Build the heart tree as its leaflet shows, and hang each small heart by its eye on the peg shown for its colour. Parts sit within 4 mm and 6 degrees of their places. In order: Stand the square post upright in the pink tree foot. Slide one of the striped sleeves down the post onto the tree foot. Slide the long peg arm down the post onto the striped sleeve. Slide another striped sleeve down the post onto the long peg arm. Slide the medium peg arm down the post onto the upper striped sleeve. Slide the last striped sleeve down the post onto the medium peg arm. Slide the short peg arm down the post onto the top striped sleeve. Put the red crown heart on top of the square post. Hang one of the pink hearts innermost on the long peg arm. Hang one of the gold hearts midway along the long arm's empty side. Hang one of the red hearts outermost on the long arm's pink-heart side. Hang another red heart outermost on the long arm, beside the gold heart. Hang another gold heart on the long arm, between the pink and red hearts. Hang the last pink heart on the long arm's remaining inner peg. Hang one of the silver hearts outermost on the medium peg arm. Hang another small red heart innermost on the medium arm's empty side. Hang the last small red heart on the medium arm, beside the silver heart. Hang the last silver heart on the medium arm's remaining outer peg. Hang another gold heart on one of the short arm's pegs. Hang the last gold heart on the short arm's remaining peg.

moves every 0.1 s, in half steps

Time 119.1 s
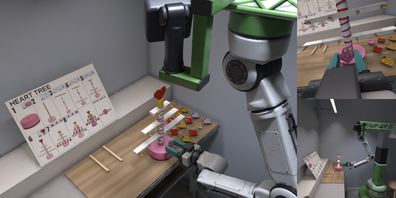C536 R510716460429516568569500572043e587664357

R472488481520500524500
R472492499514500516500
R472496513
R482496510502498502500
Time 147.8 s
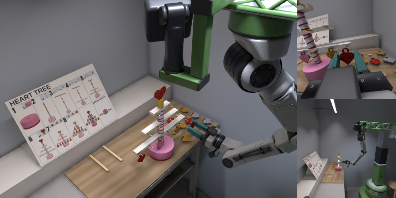C536 R537714490422484561562500579043e618656413

R480496516
hold
hold
R500500500
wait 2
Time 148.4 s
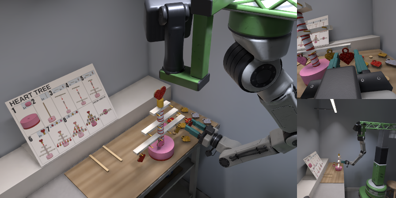C536 R535714492423483561562500578043e615658415

R494500506
R486498514
R482498518
R484500516
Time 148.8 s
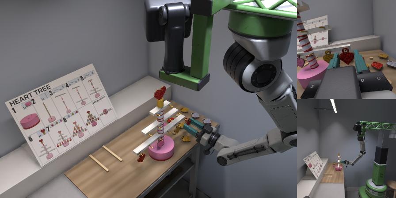C536 R532714494423483561562500578043e613659416

R488502510
R492500508
R496502504
hold
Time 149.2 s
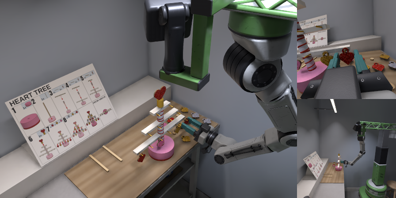C536 R531714496423483561562500578043e612660417

hold
hold
R500500500500498500510
R500500500500498500506
hold
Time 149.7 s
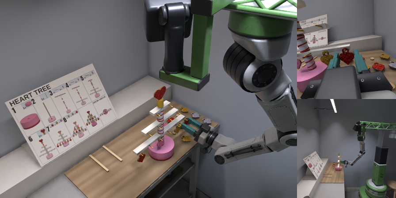C536 R530715496422483561561500579043e612660418

hold
hold
hold
R510500492
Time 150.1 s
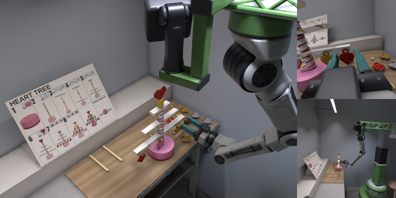C536 R530714496422483560561500579049e612660418

R528500475e522488490
R546502481494502494500e538474487
R556506507486504482500
R555510533479504472500
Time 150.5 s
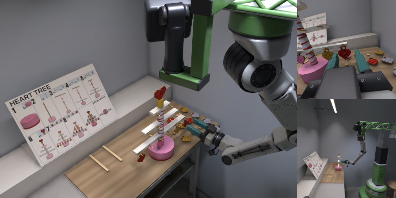C536 R539715494422491562563500578049e619655415

R551512545477502468500
R543510549477504468500
R535510551477504468500
R525510550477504468500
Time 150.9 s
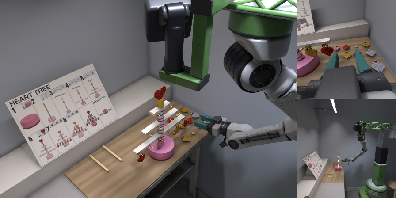C536 R548718504425519564565499576049e626647416

R515510550475504468500
R505510548475504468500
R495510546477504468500
R487510546477504468500
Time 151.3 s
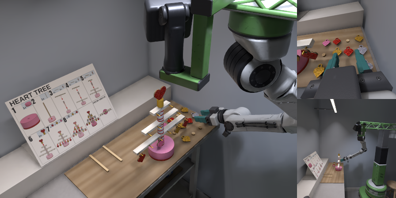C536 R550720514434546560566497575049e625648416

R483508546475506468500
R481508546475506468500
R481508544477506468500
R481508544477504468500
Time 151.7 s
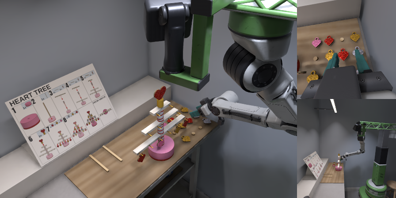C536 R546721523447567552568496573049e616654424

R481508544475504468500
R481506544475504468500
R481506544477504468500
R481504544477504468500
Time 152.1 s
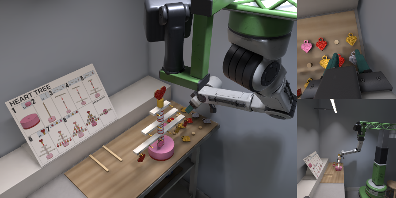C536 R542723534468587538569493572049e608650444

R481502542477506468500
R481506542479504470500
R483512540479504472500
R487520534484504478500
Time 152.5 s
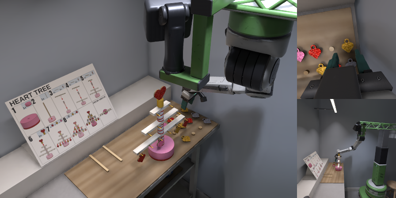C536 R538725544490597523569490572049e593642465

R490528520
R496526510498500496500
R500514502
hold
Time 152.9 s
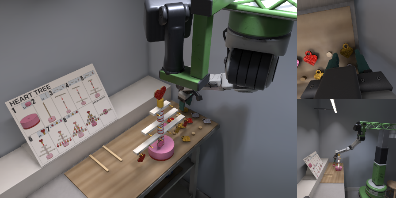C536 R537730547495598519569490572049e585641469

hold
hold
R498516504
R498530506502500502500
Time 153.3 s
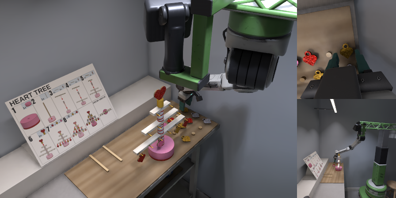C536 R537730547495598519569489571049e584641469

R496534506
R500528506
R498516504
hold
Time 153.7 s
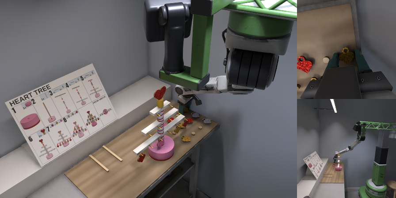C536 R537737548494598520569490571049e579643470

hold
R500500498500500500489
hold
hold
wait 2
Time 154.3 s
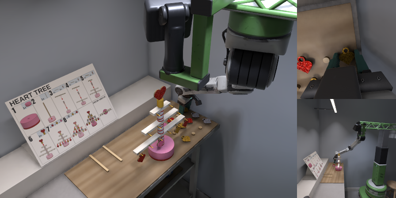C536 R536737548494598520569489571044e579643469

hold
R500496500
R502476498500500500494
R504454490
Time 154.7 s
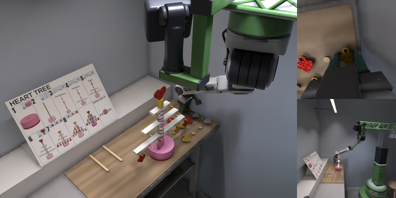C536 R536736548494598520569489571043e581643469

R513440464502500502500
R521438436
R526444415502500504500
R528452407502500504500
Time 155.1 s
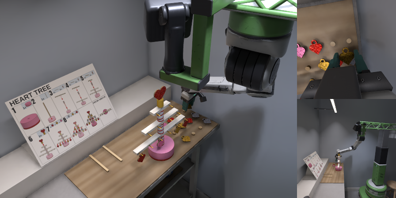C536 R540723536493597522569489571043e599643461

R530458403502500504500
R530458403502500504500
R526460403504500506500
R524460402504500508500
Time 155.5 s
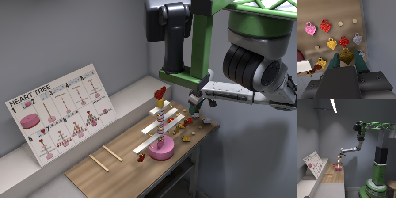C536 R545715518490596525570489571043e615645443

R516464400508500510500
R506468398512498514500
R492476400516498520500
R480482404520500524500e528514375
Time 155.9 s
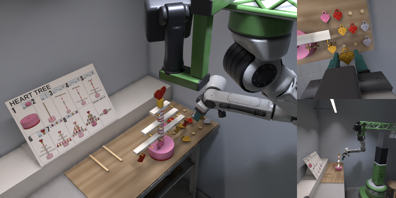C536 R548707496481593533570489570043e625648420

R466492417525500526500e512516378
R457500433525500528500
R451506447525500530500
R447510455527500529500
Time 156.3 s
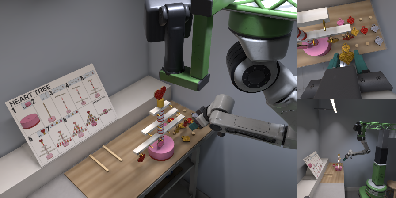C536 R539706479463578551573491568043e624652394

R447512459527500527500
R447510461527498527500
R447510461527498529500
R447512459525500530500
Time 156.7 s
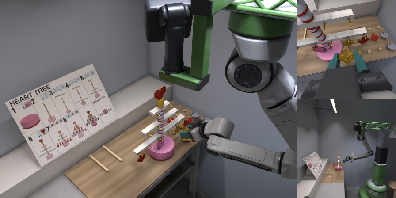C536 R527708471449557564575492566043e612657372

R449510461525500528500
R453508465523498526500
R455508463523498526500
R453510461525500526500
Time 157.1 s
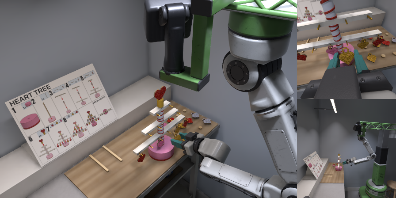C536 R518710464441538571575494565043e590660353

R451508461527500527500
R451506461527500527500
R453508459525500528500
R453508459525500528500
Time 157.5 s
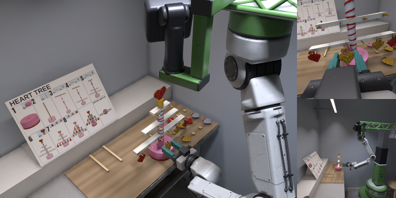C536 R507712455436511576577497564043e568661345

R453506461525498528500
R455506465522498524500
R462504483516500518500
R468502505508500510500
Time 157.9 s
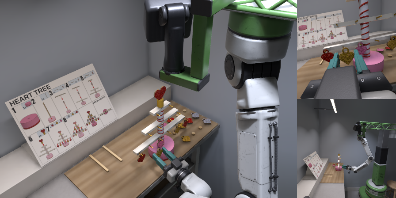C536 R496714447437485576577500564043e559664349

R478500512504500504500
R490500506
hold
R500500500
hold
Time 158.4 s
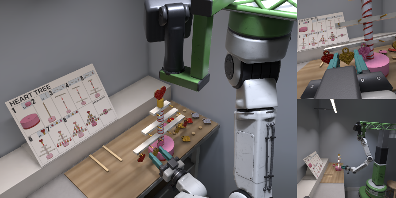C536 R493714449437482576577500564043e558666351

R496500504
R488500510
R482500514498500498500
R482500516
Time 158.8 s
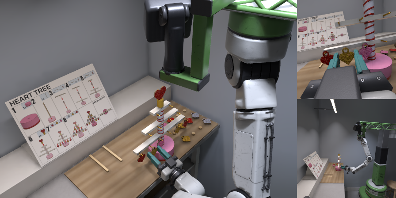C536 R491714451437483576577500564043e557667353

R486500514
R490502508
R494502504
R498502502
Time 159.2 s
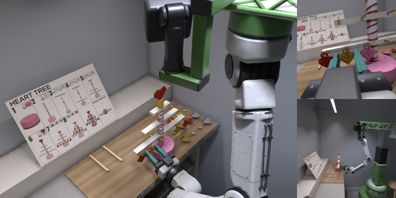C536 R489714453437483576577500564043e555668354

hold
hold
R500500500500500500510
R500500500500500500506
hold
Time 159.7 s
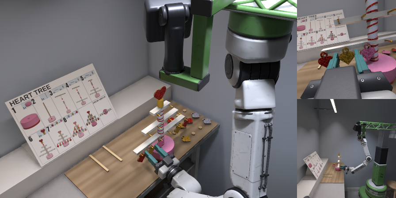C536 R489715453437483576577500564050e555668355

hold
hold
hold
hold
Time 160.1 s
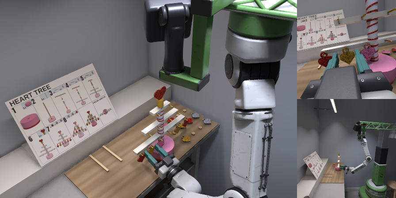C536 R489715453437483576577500564049e555668355

R512498492e500496492
R530498477e510488480
R548490485494498494500e531482469
R564478515484498486500
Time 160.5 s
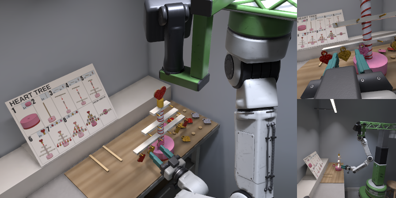C536 R496713451436488576576500565049e558665351

R573468545476496480500
R571464559474496477500
R561466561476498476500
R553472553478498480500
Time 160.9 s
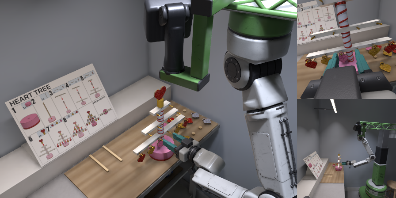C536 R510706462434513574574500567049e576662349

R547476547480498482500
R543480543480498482500
R539484539482498482500
R537488537482498484500
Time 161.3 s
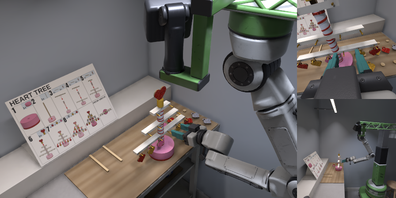C536 R520702471435532569573501568049e600660362

R537490539480498482500
R539492541478498480500e596464610
R539496541478498478500e580460610
R539500541474496477500e570452619
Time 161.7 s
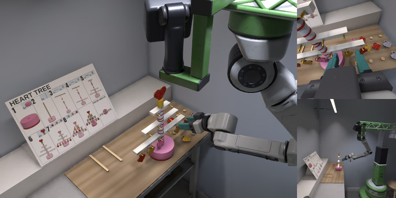C536 R527701479439549562572502569049e621653385

R539502543472496477500e565442631
R535502543474496477500e551438633
R527500547473498475500e528446625
R515498552471498475500e504462616
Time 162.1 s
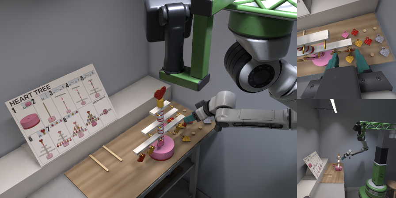C536 R535702489448571548571504570049e632641412

R497496554471496475500e482478612
R481494558471496475500e462492615
R469496561471496475500e442504613
R457500561474496477500e422514608
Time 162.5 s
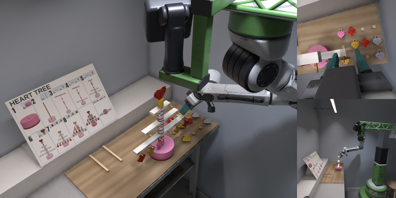C536 R532701501461587530570507572049e625638437

R451508555474496477500e408522596
R449522547471498475500e394528584
R447536537471498475500e385530572
R445550527473496475500e387514570
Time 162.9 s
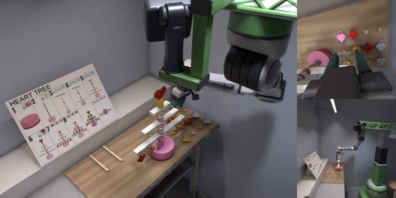C536 R519707513479598506569510572049e604644456

R444560519474496477500
R446564519474496477500
R450564517476496476500
R456564511480498480500
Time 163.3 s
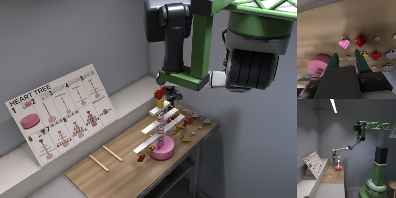C536 R508721516496599486569513572049e578641471

R468558505486498486500
R486546500
R498530498500500498500
hold
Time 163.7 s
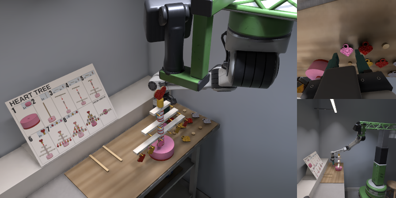C536 R505730516501598481569513571049e564642473

R500502500
hold
R500500500
R500508498
R500524496
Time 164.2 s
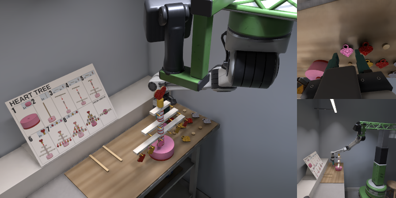C536 R505730516501598481569513571049e564642473

R500534494
R500532494
R502522496
R502510498
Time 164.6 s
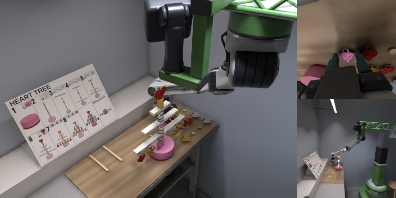C536 R505737515501598481569513571049e561644472

hold
hold
R500500500500500500489
hold
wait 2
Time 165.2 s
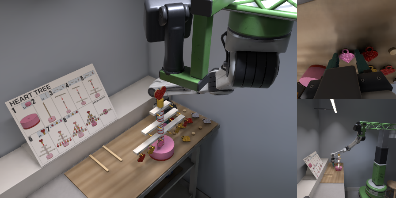C536 R505737515501598481569513571048e561644472

hold
hold
R500486500500500500494
R502462500502500502500
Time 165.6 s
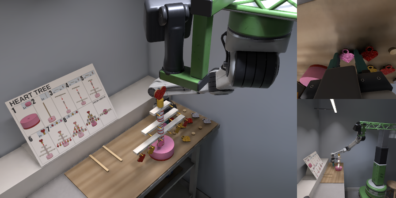C536 R505736515501598481569513571043e562644472

R514436502506500508500
R532416501512500516500
R548408501518500522500
R556408501525500526500
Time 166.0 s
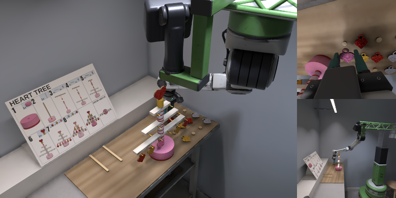C536 R511720515491599491568513573043e582643469

R558416495527500527500
R560426483525500530500
R563442467525500530500
R565458447525500528500
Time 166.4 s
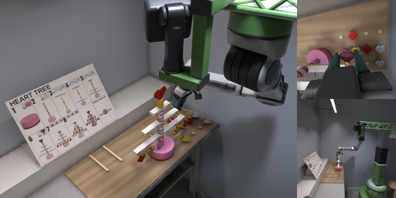C536 R522705513473596508566512575043e607646451

R557478427525500528500
R548496417525500526500
R530510415525500526500
R508522420525498528500
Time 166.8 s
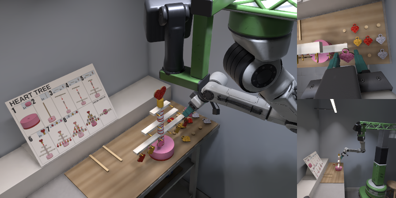C536 R534702497456586526564510577043e621652417

R485530428525498530500
R465536439527500529500
R451538445527500527500
R447538447527500527500
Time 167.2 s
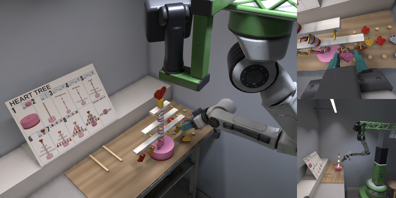C536 R527709481438565543561507579043e618657391

R453534451527500529500
R463524457527500529500
R473516465527500529500
R481508470527500529500
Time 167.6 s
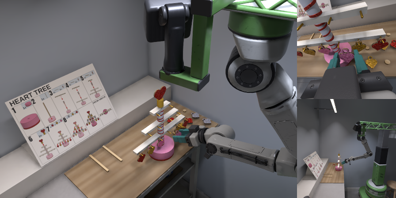C536 R519715472426541554560504580043e612659379

R490500476527500527500
R494496480525500526500
R492494490518500522500
R482496506512500514500
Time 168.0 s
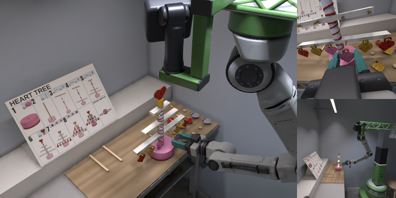C536 R517715468421517559560500580043e612660380

R480498514
R488500510
hold
hold
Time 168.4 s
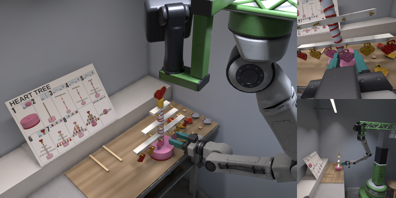C536 R514715470421514559560500580043e610662382

R492498508
R484498514500498500500
R482498516
R484500516
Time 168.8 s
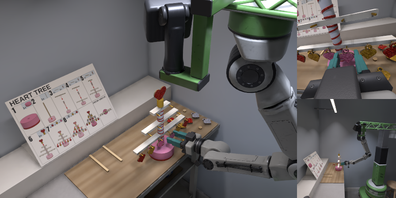C536 R511714472420514559559500581043e608663384

R488500512
R492500508
R496502504
hold
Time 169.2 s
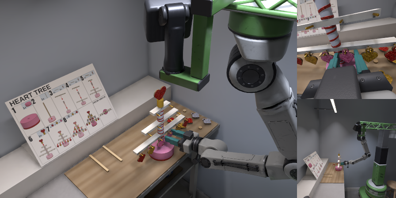C536 R510715474420514559559500581043e606664385

R500502500
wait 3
R500500500500500500510
R500500500500500500506
hold
